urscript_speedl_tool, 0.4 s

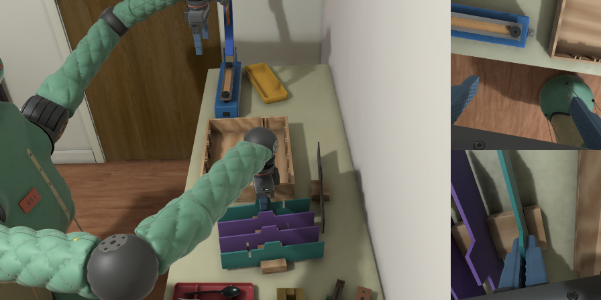R 32 909 913, 0 100 0, -9 0 100, 3. L -128 657 1427, 0 100 0, -14 0 -99, 110. Camera 977, -5 61 79, 100 8 0

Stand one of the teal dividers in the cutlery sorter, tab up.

speedl(in_tool([-0.002, 0.001, -0.115, 0.00, 0.00, 0.00]), a=5) # right
rq_move(255) # right
speedl(in_tool([0.000, 0.000, 0.000, 0.00, 0.00, 0.00]), a=5) # left
rq_move(0) # left
